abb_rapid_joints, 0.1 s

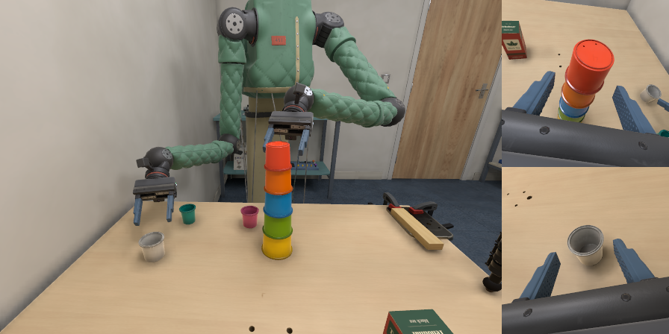R joints 1 3 36 100 37 -53 139, 697 -589 84, 86 -5 -51, -6 -100 0, 71. L joints 46 13 -72 101 4 -57 -130, 766 -250 270, 72 -50 -48, -58 -82 0, 77. Torso joints 831. Camera 1275 -456 426, -91 22 -35, 24 97 -2
T_ROB_R: MoveAbsJ [0.9,2.6,36.1,100.3,37.1,-53.1,139.3], vmax, fine, tool0;
T_ROB_R: g_MoveTo 71.3;
T_ROB_L: MoveAbsJ [46.3,12.9,-72.0,100.8,4.4,-56.9,-129.5], vmax, fine, tool0;
T_ROB_L: g_MoveTo 77.5;
Set_torso [831.1];

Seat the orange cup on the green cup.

T_ROB_L: MoveAbsJ [46.3,11.2,-72.7,95.5,4.0,-52.9,-129.6], vmax, fine, tool0;
T_ROB_L: g_MoveTo 74.5;
